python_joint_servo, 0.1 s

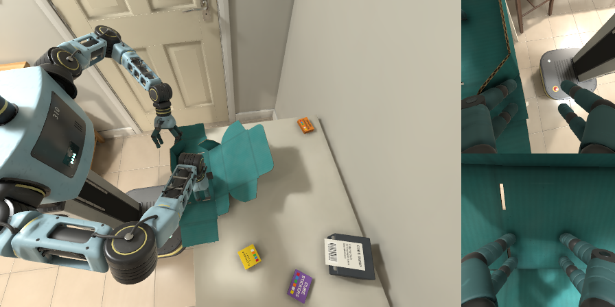R joints 87 23 -116 95 84 -63 -19, 431 -66 817, 0 0 -100, -6 100 0, 58, tips 19 -37 132, 19 37 131, -19 37 131, -19 -37 131. L joints 26 71 -60 126 85 -57 31, 297 154 834, -12 -52 -85, -98 20 1, 57, tips 18 37 131, 19 -36 131, -19 -37 131, -19 37 131. Torso joints 717. Base. Camera 546 -388 1659, 1 48 -88, 99 -13 -6
right.servo_j([1.510, 0.402, -2.023, 1.661, 1.461, -1.103, -0.330])
right.gripper.move(0.058)
right.move_thumb(0.019, -0.037, 0.132)
right.move_index(0.019, 0.037, 0.131)
right.move_middle(-0.019, 0.037, 0.131)
right.move_ring(-0.019, -0.037, 0.131)
left.servo_j([0.458, 1.240, -1.050, 2.198, 1.480, -0.992, 0.535])
left.gripper.move(0.057)
left.move_thumb(0.018, 0.037, 0.131)
left.move_index(0.019, -0.036, 0.131)
left.move_middle(-0.019, -0.037, 0.131)
left.move_ring(-0.019, 0.037, 0.131)
torso.move(0.717)
base.move(0.000, 0.000, 0.000)

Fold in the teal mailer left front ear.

right.servo_j([1.493, 0.396, -2.031, 1.645, 1.455, -1.090, -0.344])
right.gripper.move(0.065)
right.move_thumb(0.019, -0.039, 0.132)
right.move_index(0.019, 0.042, 0.132)
right.move_middle(-0.019, 0.039, 0.132)
left.servo_j([0.564, 0.962, -1.145, 2.277, 1.024, -1.285, 1.149])
left.gripper.move(0.059)
left.move_index(0.019, -0.037, 0.130)
left.move_ring(-0.019, 0.038, 0.131)
torso.move(0.716)
